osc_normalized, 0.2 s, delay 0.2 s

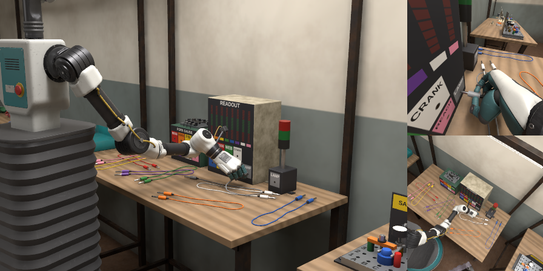R 553 -491 881, 52 -14 -84, -26 -97 0, 1, tips 15 35 106, 18 57 108, 6 45 63, -10 43 56, -22 41 51. Base. Camera -968 -1415 1435, 79 58 -21, 59 -81 0

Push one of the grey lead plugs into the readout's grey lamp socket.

[0.054, -0.012, 0.007, 0.004, 0.002, -0.031, 1.00, 0.006, 0.033, -0.030, 0.008, -0.031, -0.032, 0.000, 0.000, 0.000, 0.000, 0.000, 0.000, 0.000, 0.000, 0.000, 0.000, 0.000, 0.000]
